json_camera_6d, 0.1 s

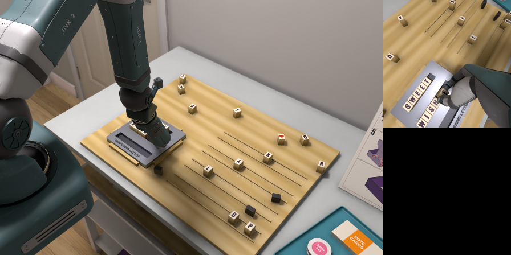R -115 24 1117, -31 11 94, 62 77 12, 6, tips 16 31 124, 16 61 126, 6 44 69. Base. Camera 1627, -1 -74 -68
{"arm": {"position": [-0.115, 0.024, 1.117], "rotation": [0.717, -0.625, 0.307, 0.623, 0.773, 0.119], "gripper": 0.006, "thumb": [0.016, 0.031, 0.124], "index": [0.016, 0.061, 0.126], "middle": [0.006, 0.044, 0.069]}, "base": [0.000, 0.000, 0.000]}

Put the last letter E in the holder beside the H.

{"arm": {"position": [-0.114, 0.027, 1.122], "rotation": [0.732, -0.572, 0.370, 0.593, 0.802, 0.067], "gripper": 0.000, "thumb": [0.015, 0.036, 0.124], "index": [0.016, 0.057, 0.125], "middle": [0.006, 0.044, 0.069]}, "base": [0.000, 0.000, 0.000]}
